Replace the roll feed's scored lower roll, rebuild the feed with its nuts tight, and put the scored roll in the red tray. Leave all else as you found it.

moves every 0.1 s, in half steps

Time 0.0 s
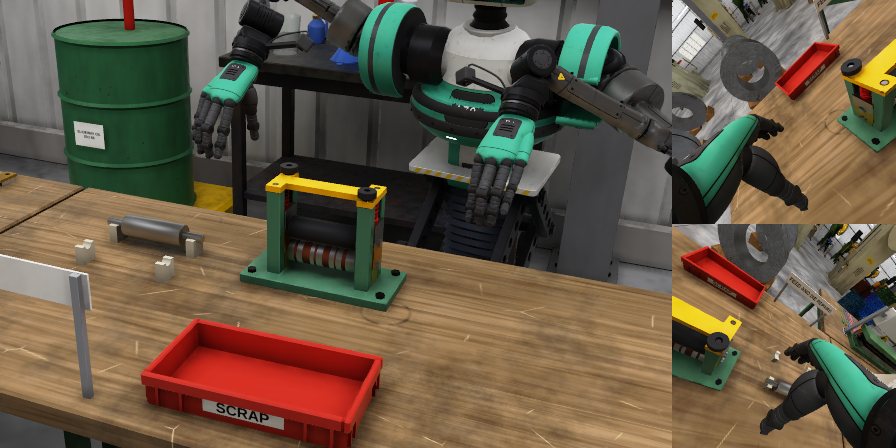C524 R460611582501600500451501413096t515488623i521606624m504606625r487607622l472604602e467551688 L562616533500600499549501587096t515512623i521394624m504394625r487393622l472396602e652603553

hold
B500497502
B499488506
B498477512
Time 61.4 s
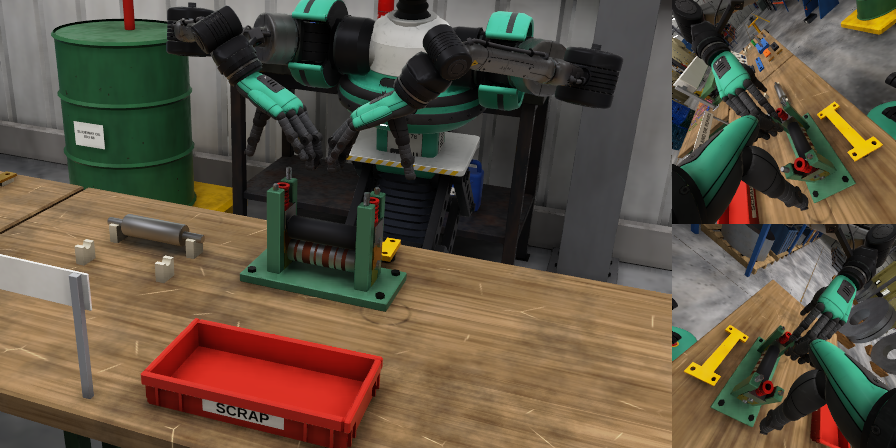C524 R482608560500600500594500465096t515488623i521606624m504606625r487606622l472603603e432575643 L519607546500600501594500466096t515512623i521395624m504394625r488393621l472395602e608577578

R501504502t500507501i500493501m500493500r500493500l500491504 L500506500t500488501i500510501m500508500r500508500l500505503
R500512500t500512501i500488501m500488500r500488500l500490505 L500512500t499484501i500514501m500513500r500513500l500509504
R500516500t500514501i500486501m500488500r500488500l500490503 L500516500t499487500i500512500m500513500r500513500l500508504
R500516500i500488500m500488500r500488500l500489501 L502516499t500488500i500511500m500513500r500513500l500507503
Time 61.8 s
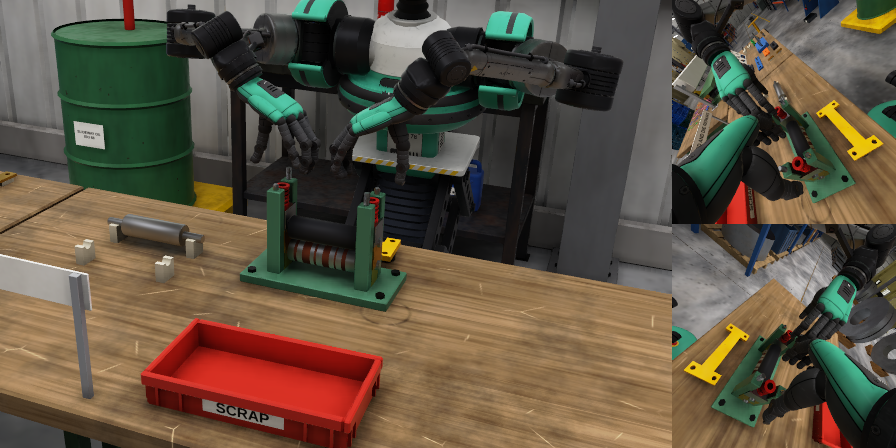C524 R483611560500600500594500465076t515502627i521591626m504594625r488594622l473588609e432576644 L518609546500600501594500466071t515495624i521411625m504408625r488408621l472404606e608578578

R500516500i500489500m500488500r500488500l500488500 L502516499t500487500i500511500m500512500r500513500l500507503
R500516500t500503498i500490500m500488500r500488500l500496500 L500514500498500501500t500492500i500512500m500512500r500513500l500511502
R501516502t500508499i500489500m500488500r500488500l500497500 L500514500t500495500i500504500m500511500r500506500l500515501
R501516502t500511500i500495500m500495500r500495500 L501516502t500497500i500505500m500505500r500505500l500511500
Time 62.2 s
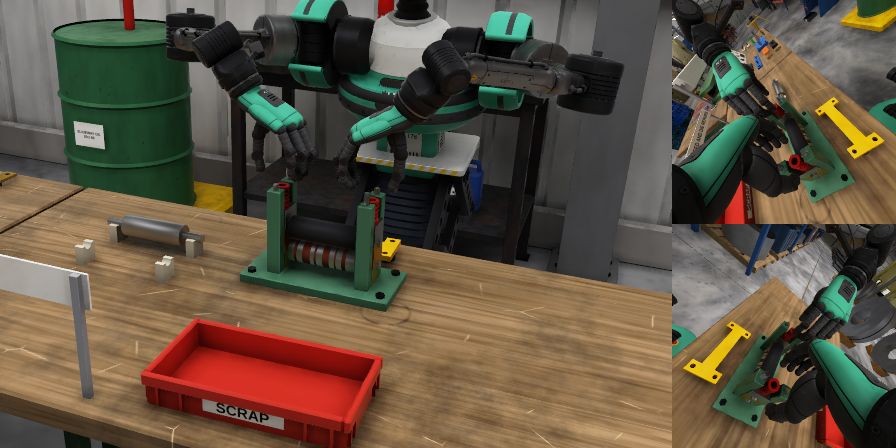C524 R483614560500600500594500466055t515509624i521578626m504579625r488579622l473580609e432578644 L519613545500600500594500466048t515485624i520421626m504422625r488420621l472420609e609579578

R500516500t500511500i500496500m500495500r500496500 L500516500m500504500r500503500l500504500
R500516500t500504500i500496500 L500516500t500501500i500501500m500500501l500501500
R498516501t499500500i500499500m500499500r500499500 L500516500t500493499i500504499m500503500
R498516501t499500500i500499500m500499500r500499500 L500516500t500500499i501501500m499500500
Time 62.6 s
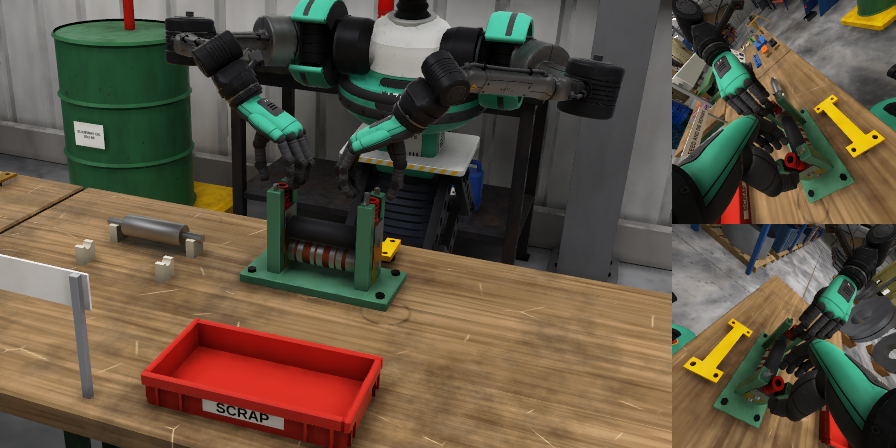C524 R482618560500600500594500465046t515515624i521575626m504576625r488577622l473579609e431579644 L519616545500600500594500466041t515481624i520425625m504425625r488423621l472422609e609581578

R500516500t500509499i500497499m500497499 L500516500t500492499i500505499m500503499
R500518500t500501500i500501500m500499500 L500518500t500502500i500499500m500499500
R500530500t500501500m500501500e498504501 L500530500t500502501
R500546500 L501544502e504512500
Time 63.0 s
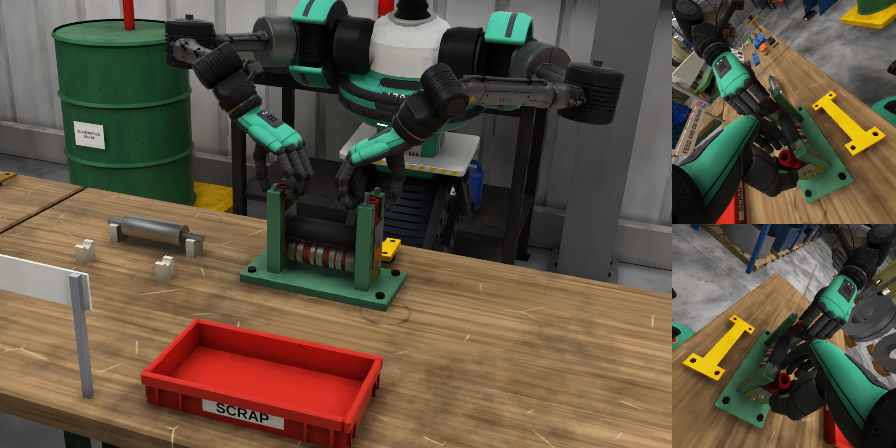C524 R482624560500600500594500466043t515518624i521576626m504575625r488576622l473579609e431581644 L519622545500600500594500466042t515481624i521425625m504424625r488423621l472422609e609583578

R500546500m500501500 L501548502
R501540502 L500538500
R501522502498500501500 L502524499
R500508500
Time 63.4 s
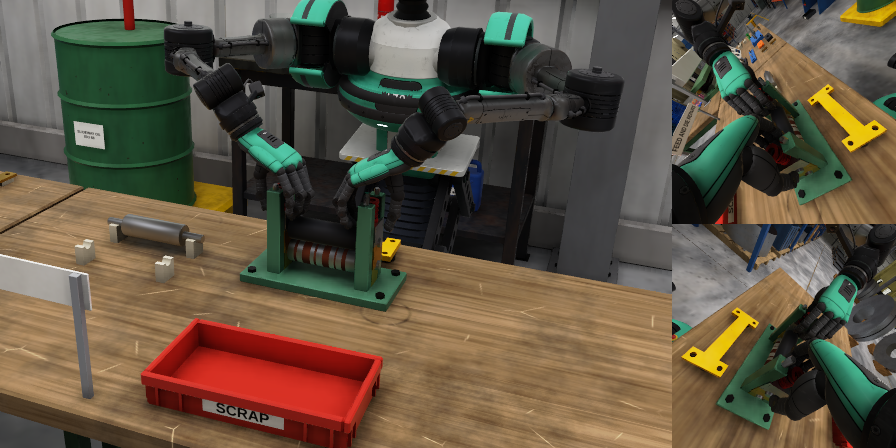C524 R482631560500600500594500465043t515518624i521576626m504576625r488576622l473579609e430584644 L519629545500600500594500466043t515482624i521425625m504424625r488423621l472422609e610586578

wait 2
Rt500502500i500498500m500498500r500498500l500499500 Lt500498500i500501500m500502500r500501500l500502500
Rt500507500i500492500m500493500r500493500l500493500 Lt500492500i500506500m500507500r500507500l500508500
Rt500512500i500487500m500488500r500488500l500488500 Lt500488500i500511500m500512500r500512500l500513500
Rt500511500m500489500r500489500l500488500 Lt500488500i500511500m500511500r500512500
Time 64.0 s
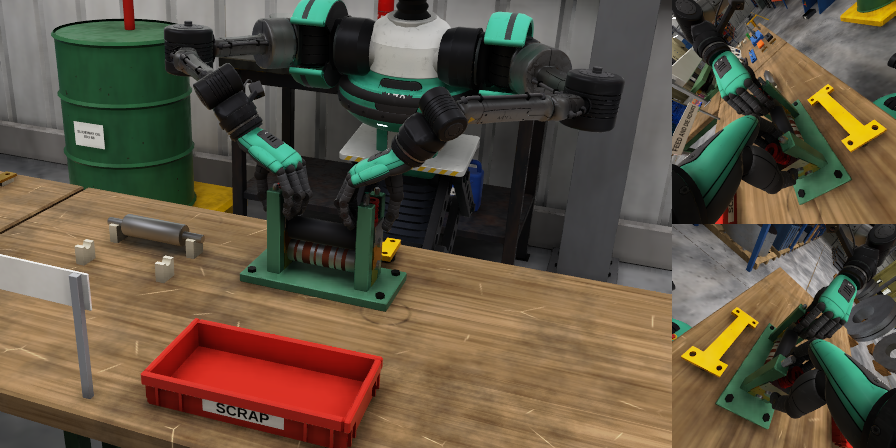C524 R482631560500600500594500465031t515524624i521569626m504570625r488569622l473572609e430584644 L519629545500600500594500466031t515476625i521430625m504430626r488430621l472430609e610586578

Rt501504499i500497499m500500499r500496500l500496500 Lt501495499i500501500m500501500r500504500l501502500
Rt502515495i500493497m500499498r500498499 Lt502484495i500506498m500502498r500502499
Rt503527490i500486495m500495497r500499499 Lt503472489i500512495m500506496r500503499l500498500
Rt502525491i500486495r500497499 Lt502476491i500512496
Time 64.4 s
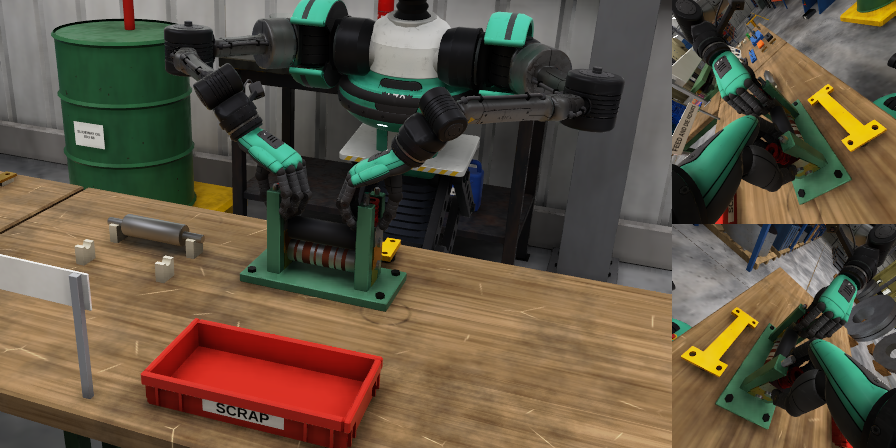C524 R482631560500600500594500466026t515528624i521568625m504569625r487566622l472568609e430584644 L519629545500600500594500466026t516472624i521431625m504431625r488433621l473432609e610586578

R501498502t502526491i499483495m500490497r501496499l500499500 Lt501481494i499511497m500506498r500503499
Ri499482495l500497500
Rt502526490r501496499 Lt501480493
Rt502529489i500481494 Lt501477492i500513497m501507498
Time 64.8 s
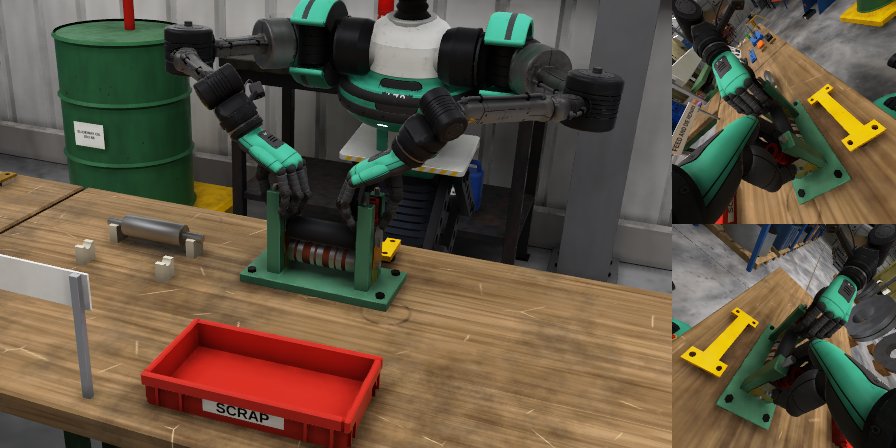C524 R483631560500600500594500466025t515528624i521568625m504568625r488566622l472565609e430584644 L519629545500600500594500466026t516472624i520431625m504431625r487433621l472432609e610586578

Rr500496499l500499500 Lt502474490i500515496m501508497r501503499
Rt503530488i499481494 Lt502472489i500516495m501509497r501504499
Rm501490497 Lt502470488i499519494m500512496
R499498503 L499498503l500503500
L499496503
hold
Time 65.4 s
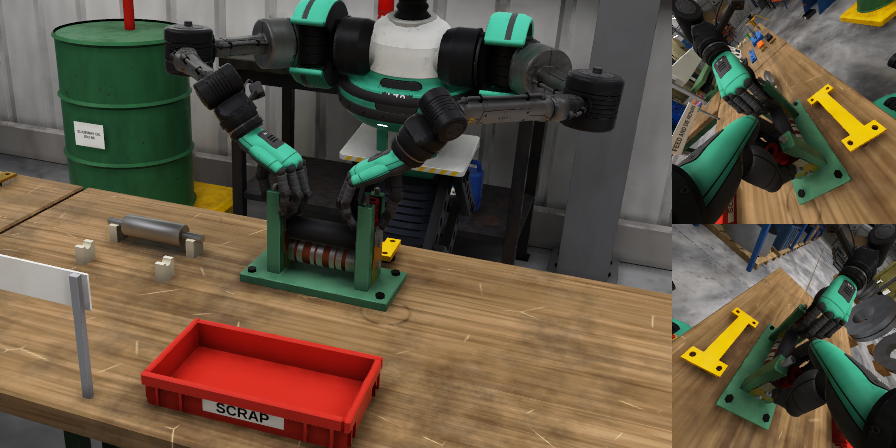C524 R483631560500600500594500466025t515528624i521568626m505569625r487565622l472564609e430584645 L519629545500600500594500466025t515472624i520432625m504432625r488434621l472434609e610586578

hold
R499478503 L499478503
R499458503 L499458503
R501434502t502529488r501495498 L501436502
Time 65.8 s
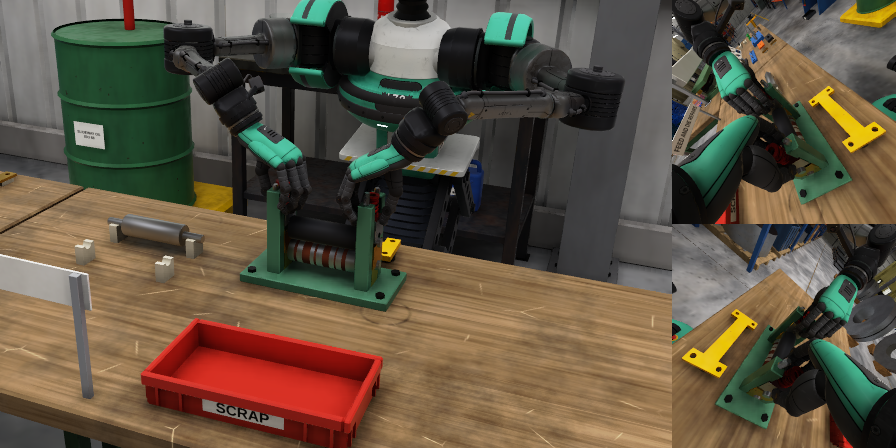C524 R482627560500600500594500466025t515528624i521568626m505569625r487566622l472564609e430583645 L519626545500600500594500466025t515472624i520432625m504432625r488434621l472435609e610585578

R500422504 L501424502e493466500
R499416503 L499418503e491462501
R501420502 L499418503e489464502
R501420502 L501418502
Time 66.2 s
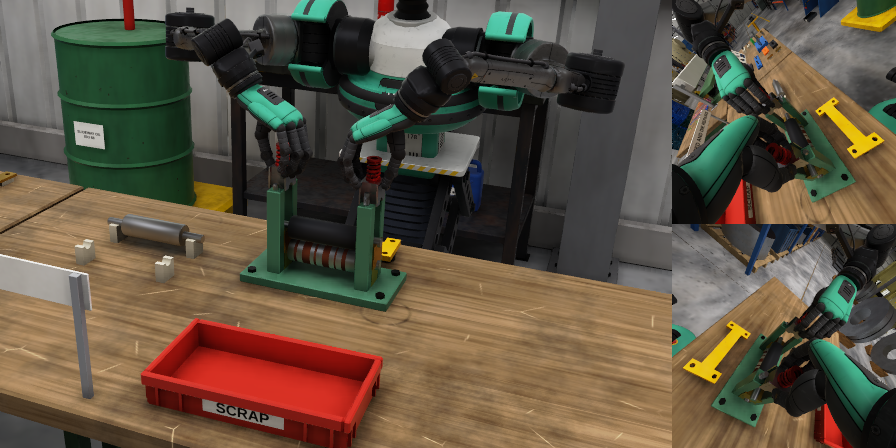C524 R482611560500600500594500465025t515528624i521568626m505569625r488564621l472564609e432577644 L519609545500600500594500466025t515472624i520432625m504432625r488434621l472435609e608578578

R494424502 L505424497
R459446503e502476503 L532446472
R417472501 L560472445
R392498498 L579498427t501469488m501510497
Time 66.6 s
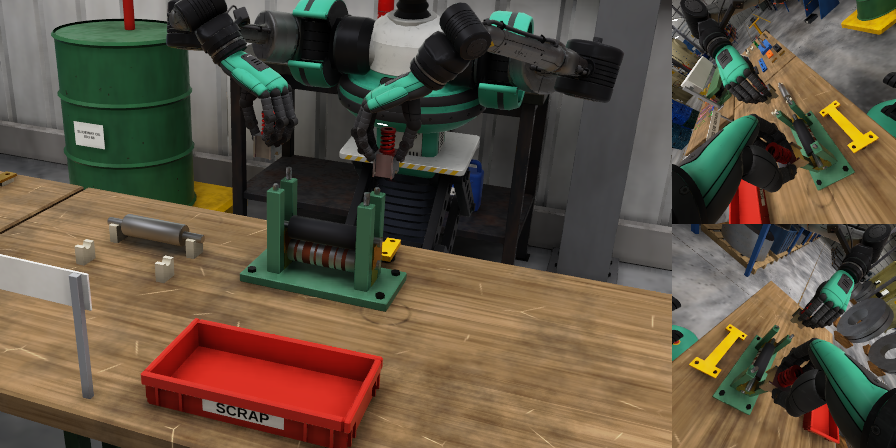C524 R473600560500600500594500465025t515528624i521568626m505569625r488563621l472564609e432572645 L525598539499600500594500466025t516472624i520432625m504432625r488434621l472435609e608574579

R392524498i500480493m500489496r500499500 L579524427e514506503
R423566499 L557564449
R461600502e484540513 L531598475
R485618503e486542511 L513618491
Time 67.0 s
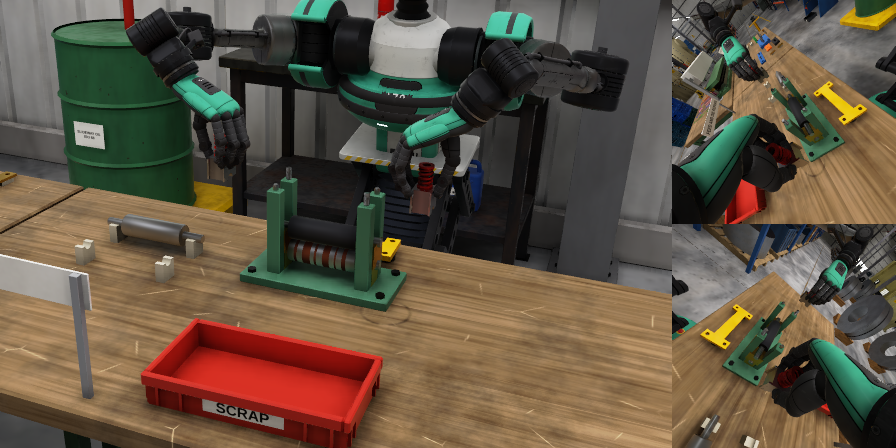C524 R457613559500600500594500465025t515528624i522568625m505569625r487563621l472564609e429579647 L538611528499600500594501466025t515472624i520432625m504432625r488434621l472435609e611579579

R494620502e491546508 L506622498
R497620502e495546503 L503620501
R499618503e499546503 L503618501
R498600501e502540499 L503600501
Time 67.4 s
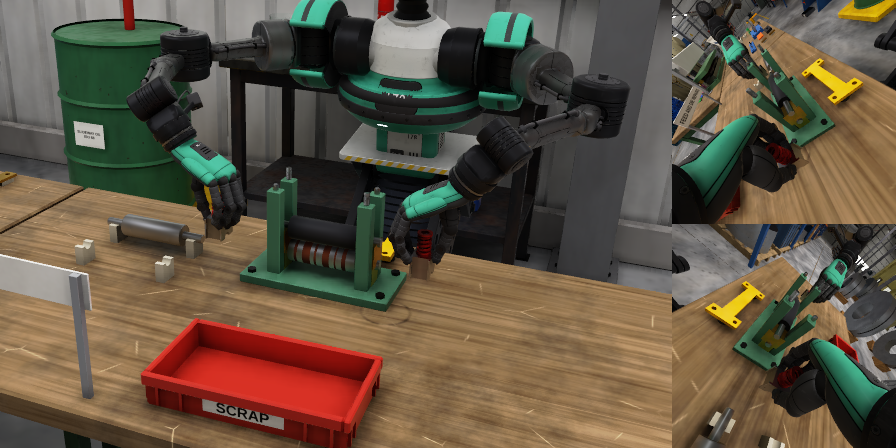C524 R456640560500600500594500466025t515528624i522568625m505569625r487563621l472564609e428589648 L539638527500600500594500466025t515472624i520432625m504432625r488434621l472435609e613590579

R498576501e503530498 L501576502
R499554503e503522498 L502554503
R501532502e503512498 L501532502t500469488
R501514502 L501514502
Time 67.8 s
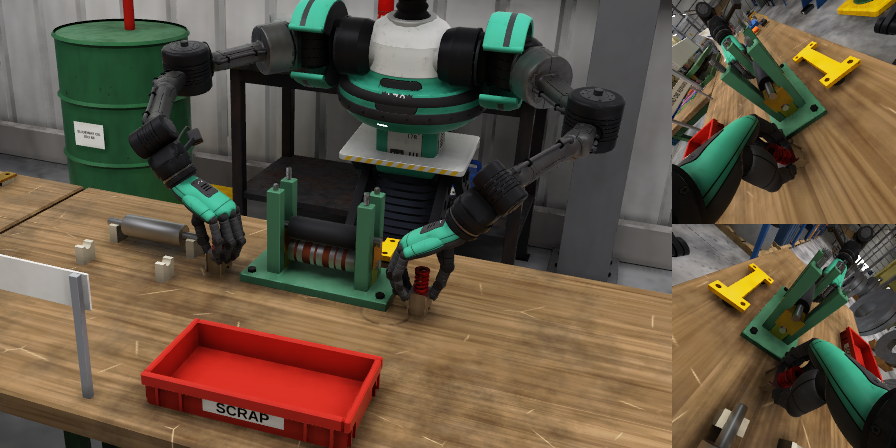C524 R455653559501600500594499466025t515528624i522568625m505569625r487563621l472564609e429594647 L539651527500600500594500466025t515472624i520432625m504432625r488434621l472435609e612595579

hold
hold
R499500503t503523493i498485496m500491497 L499498503t500477492i501513497m500508498
R499498503t501508498i499495499m500497499 Lt500492498i500505499m500503499r500501500
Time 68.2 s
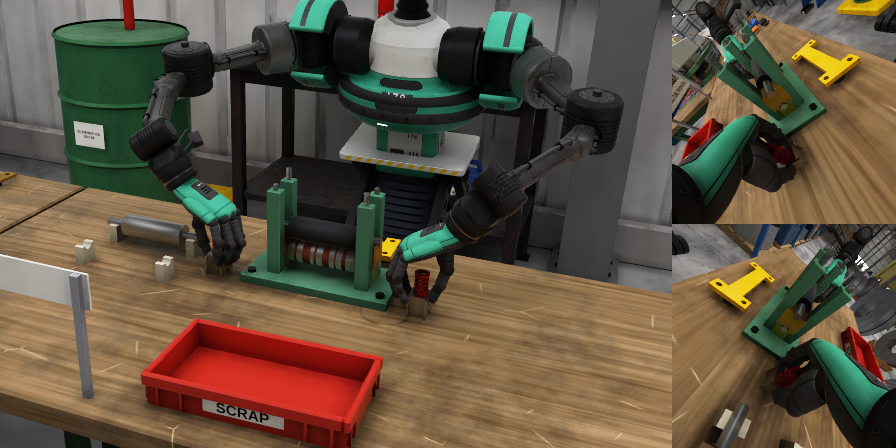C524 R456653559501600500594499466025t515528624i522568625m505569625r487563621l472564609e429594647 L539652527500600500594500466025t515472624i520432625m504431625r488434621l472435609e612595579

R501496502t500499500i500501500m500501500r500501500l500501500 L500496500t500501500i500499500m500499500r500499500l500499500
R501492502t500499500i501501500r500502500l500502500 L500490500t500501500i499499500m500499500r500498500l500498500
R500472500t500499500i501502500m500502500r500503500l500503500 L500470500t500501500i499498500m500498500r500498500l500497500
R500444500t500499500i500502500m500502500r500503500l500503500 L501444502498500501500t500501500i500498500m500498500r500497500l500497500
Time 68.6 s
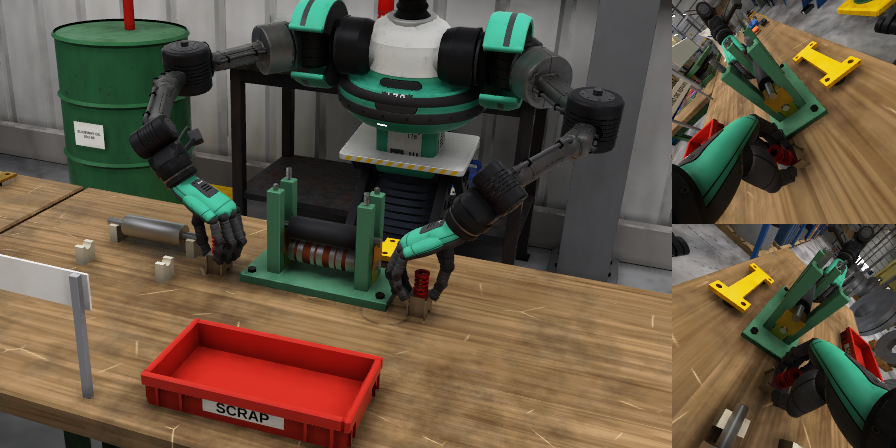C524 R455651559500600500594499466030t515525624i522570626m505571626r487565621l472566609e429593648 L539649527500600500594500466030t515475624i520430625m504430626r487432621l472433609e613594579

R503414501500506500500t500494500i500505500m500506500r500507500l500507500 L504412502492500503500t500506500i500494500m500495500r500494500l500493500
R506394501500516500500t500489500i499510500m500510500r500513500l500515500e488454518 L505390504483500506500t500511500i501490500m500492500r500490500l500487500
R508384502500530500500t500486500i499512500m500512500r500514501l500517500e485448524 L505380508470502512500t500509500i501493500m500494500r500492500e557454518
R510380501500542500500i499508500m500507500r500511500e485446529 L509384511459502517500i501497500
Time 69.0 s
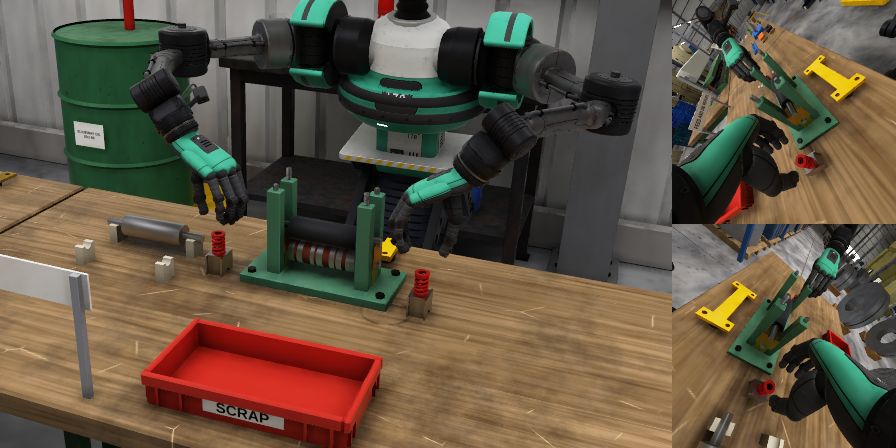C524 R456631559500600500589500454049t515516624i521579626m505580626r487577621l472581610e426585651 L539628527495599487594500465046t515483624i521421625m504422626r487423622l472421609e620587581

R513380499500548500500r500506500 L520404516449502521500
R521388499502550499500 L530432524445502521500i500501500
R543416493501554497500 L542468528443502522500
R569448489499558498500 L548494531444502524500
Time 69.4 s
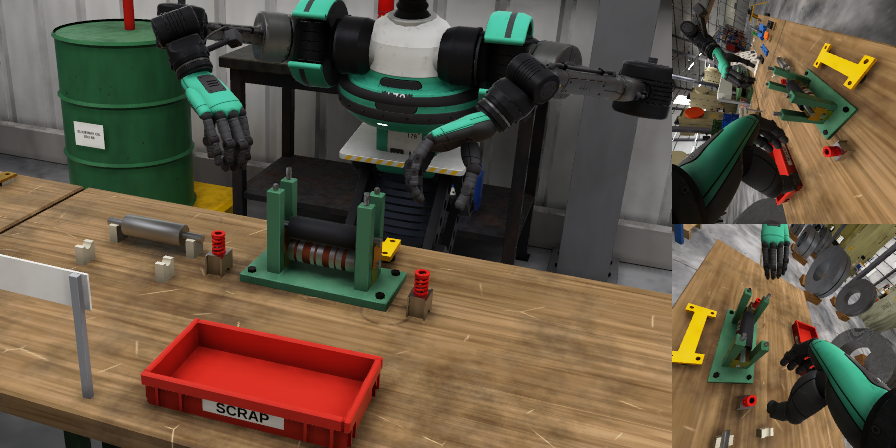C524 R461608559500600500566500425058t515510624i521583626m505583626r487583621l472586609e425575656 L545612530481584449593500464048t514485624i521422625m504422626r487421621l472420609e640585593

R588476486500560500500e512456497 L549506532446502523500
R598490487502560499500e523450480 L546508530449502521500
R603498486501560497500e533452467 L537506524459502517500
R602500484501560497500e546452454 L525502517472502511500
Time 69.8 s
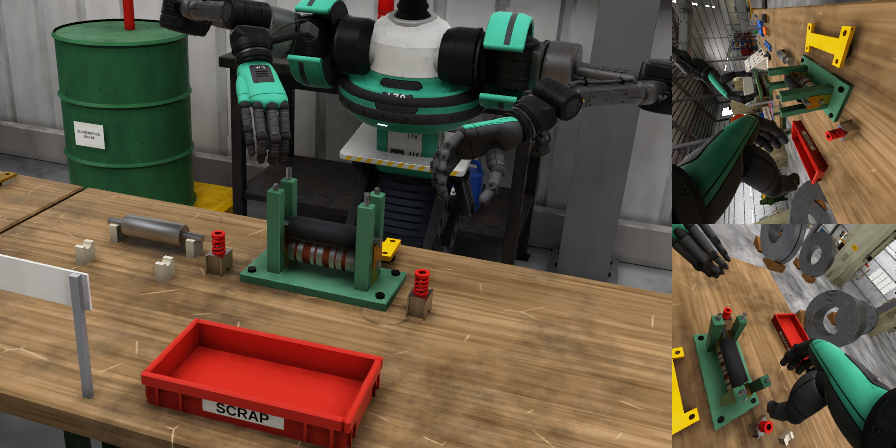C524 R481605556500600500527500404058t515510624i521583626m505583626r487583621l472586609e430565652 L554612536470556423593500464048t515485624i521422625m504422626r487421621l472420609e657587612

R599500484502558499500e560450445 L513502509484502505500
R590502485500554500500e566456443
R565516489499538498500e550478456
R536530496499520498500e529496472
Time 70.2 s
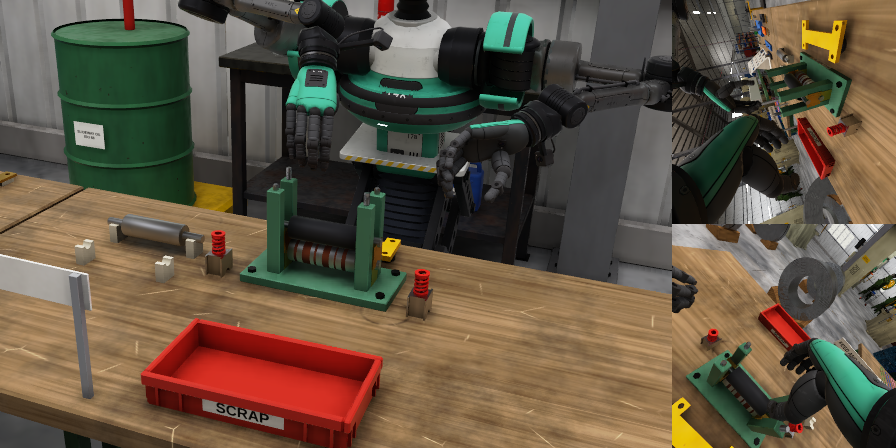C524 R500606553499600500491500400058t515510624i521583626m505583626r487583621l472586609e442556641 L556612536468549419593500463048t515485624i521422625m504422626r487421621l472420609e659587615

R512524500500508500500
hold
R498500501
hold
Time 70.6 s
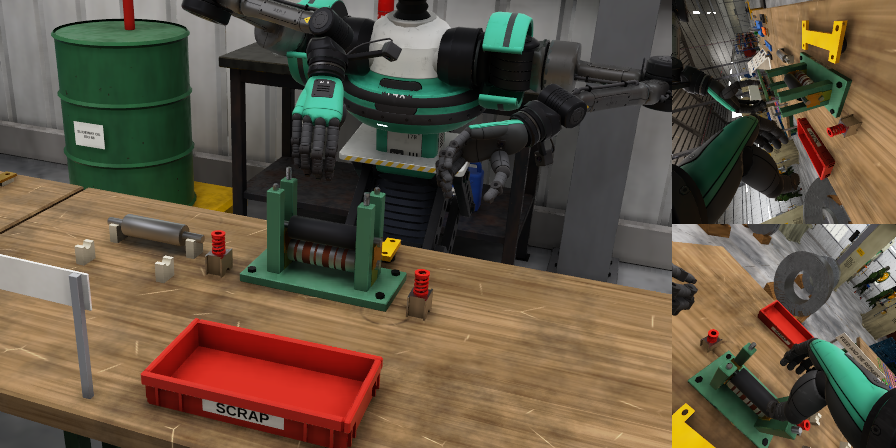C524 R501610553499600500487500401058t515510624i521583626m505583626r487583621l472586609e443557639 L555612536468549419593500463048t515485624i521422625m504422626r487421621l472420609e659587615

hold
hold
hold
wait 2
L499502498
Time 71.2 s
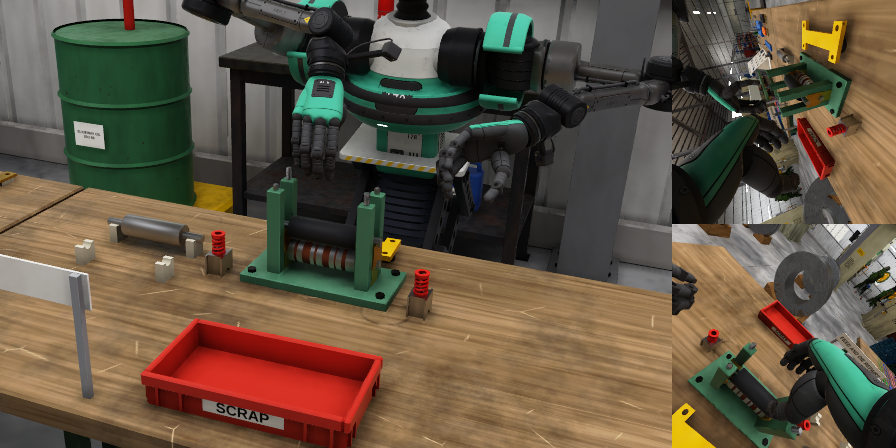C524 R501610553499600500487500401058t515510624i521583626m505583626r487583621l472586609e443557639 L555612536468549419593500463048t515485624i521422625m504422626r487421621l472420609e659587615

hold
hold
hold
R500524500
